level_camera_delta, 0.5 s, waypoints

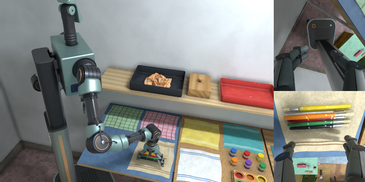R 105 1150 953, 0 100 0, 97 0 -23, 126, tips 0 -75 145, 12 74 146, -12 74 147. L -347 1175 1407, -2 97 -25, 35 -23 -91, 59, tips 0 39 146, 12 -38 146, -12 -38 146. Base. Camera 1975, 1 56 83, 100 -2 0

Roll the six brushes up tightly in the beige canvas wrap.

R482500528500498500500t500500500i500500500m500499500 L500500500500500500501t500500500i500500500m500500500 B512473488
